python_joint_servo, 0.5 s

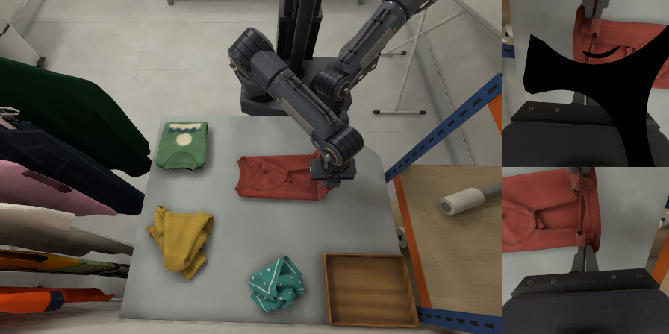R joints -23 53 16 59 -26 79 -140, 542 53 101, 0 9 -100, -1 100 9, 3. L joints -42 23 -6 107 -33 57 52, 417 54 103, 26 10 -96, 1 -100 -10, 4. Torso joints 385. Base. Camera 830 -150 817, -42 -3 -91, -3 100 -2
right.servo_j([-0.401, 0.921, 0.280, 1.032, -0.445, 1.377, -2.440])
right.gripper.move(0.003)
left.servo_j([-0.728, 0.396, -0.111, 1.864, -0.568, 1.003, 0.914])
left.gripper.move(0.004)
torso.move(0.385)
base.move(0.000, 0.000, 0.000)

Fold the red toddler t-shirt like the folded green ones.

right.servo_j([-0.326, 0.809, 0.312, 1.029, -0.401, 1.456, -2.522])
right.gripper.move(0.002)
left.servo_j([-0.834, 0.447, -0.076, 1.686, -0.568, 1.198, 0.955])
left.gripper.move(0.002)
